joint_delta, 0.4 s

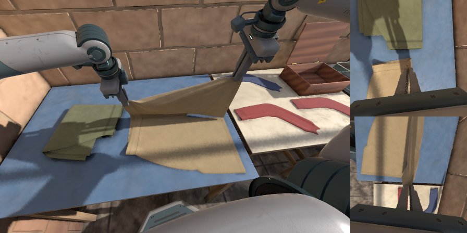R joints 130 70 -107 129 -79 94 -19, 466 -381 267, 21 -6 -98, 95 -22 21, 7. L joints 98 24 -91 110 85 -86 -16, 583 34 160, 21 -5 -98, 95 -22 21, 7. Torso joints 647. Base. Head -19 50. Camera 127 -27 566, 60 -21 -77, -32 -95 0

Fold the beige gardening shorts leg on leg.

R498471485481495480502501 L498512500486495503479501 B488493497
